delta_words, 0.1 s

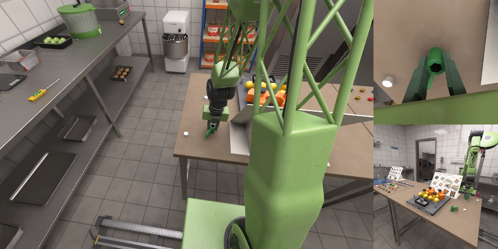R 126 601 475, 0 100 0, 99 0 -13, 27. Base. Camera 622, 0 77 64, 100 0 0

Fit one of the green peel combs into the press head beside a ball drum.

R up 13 close 27 B500500500
